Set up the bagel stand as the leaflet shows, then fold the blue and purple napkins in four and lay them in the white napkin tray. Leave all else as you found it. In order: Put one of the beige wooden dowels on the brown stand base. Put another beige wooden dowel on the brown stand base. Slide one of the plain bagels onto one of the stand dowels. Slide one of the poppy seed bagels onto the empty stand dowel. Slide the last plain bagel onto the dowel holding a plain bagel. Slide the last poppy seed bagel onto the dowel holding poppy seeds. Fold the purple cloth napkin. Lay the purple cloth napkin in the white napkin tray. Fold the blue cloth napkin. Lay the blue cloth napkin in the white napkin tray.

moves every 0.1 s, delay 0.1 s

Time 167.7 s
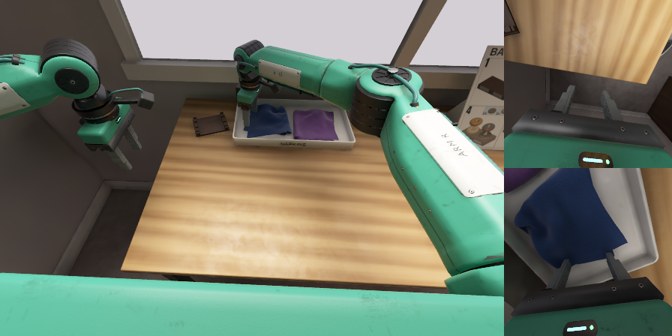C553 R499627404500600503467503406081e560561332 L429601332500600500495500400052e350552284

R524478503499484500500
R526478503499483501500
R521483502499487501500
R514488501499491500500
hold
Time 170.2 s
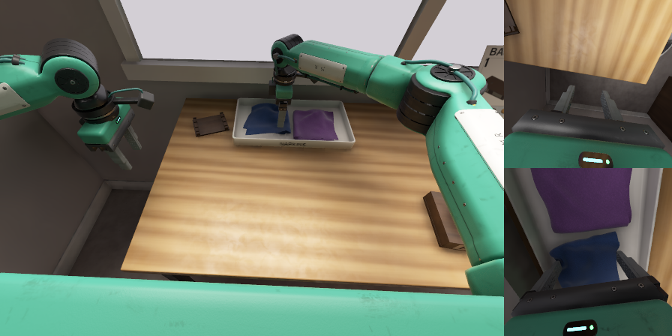C553 R527627403500600500498500400108e584559330 L429601332500600500495500400052e350552284

R507516500
R502512500
R501506499
R501496498
R503487497
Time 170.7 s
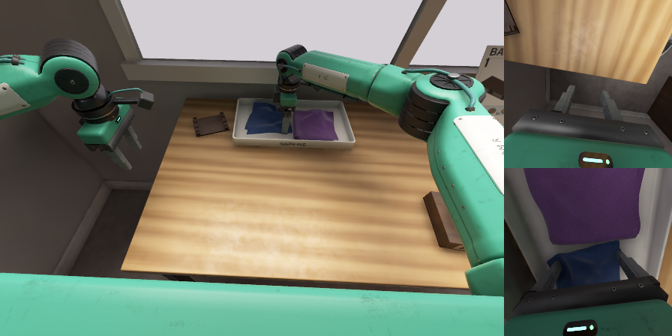C553 R528632404500600500499500400108e585562330 L429601332500600500495500400052e350552284

R511479496500501500500
R520475495
R530475494500501500500
R537478494500502500500
R542485493
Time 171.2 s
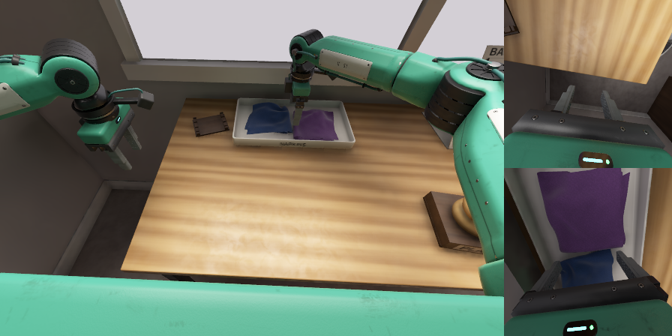C553 R539621402500600500497500400108e593556328 L429601332500600500495500400052e350552284

R542491493
R535495494
R525497496
R514499498
hold
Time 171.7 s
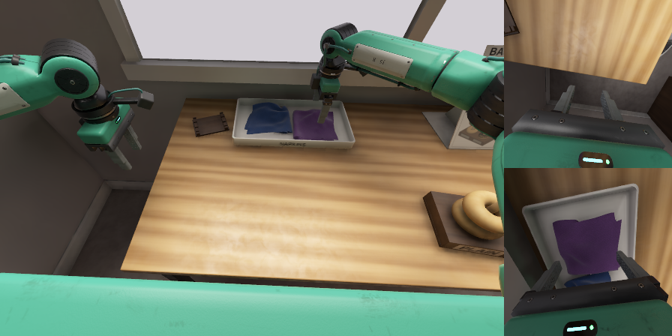C553 R556617400500600500496500400108e608554322 L429601332500600500495500400052e350552284

hold
R500499498
hold
R499499499
R492499500
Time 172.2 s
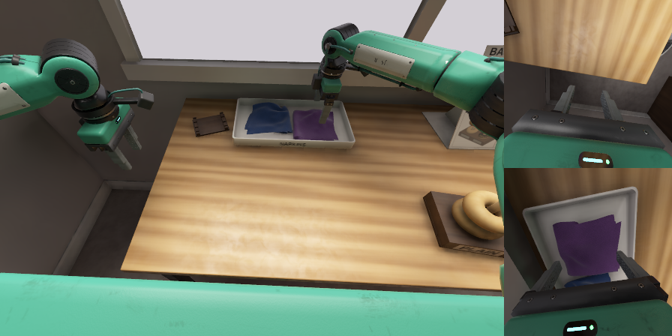C553 R556617399500600500496500400108e609554322 L429601332500600500495500400052e350552284

R481499500
R464499501e473498512
R451498502
R443497503
R441498503
